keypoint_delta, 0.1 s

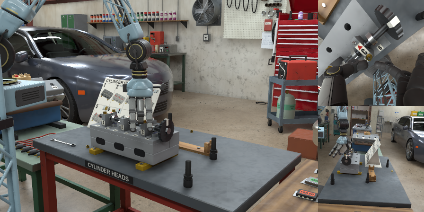R -73 344 1293, 0 100 4, 9 4 -100, 14, tips 0 -19 158, 30 125 157, 0 18 160, -30 125 157. Camera 524, 0 21 98, 100 0 0

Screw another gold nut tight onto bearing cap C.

R523500500500501495499501504t500499500i500500500m500498500r500500500
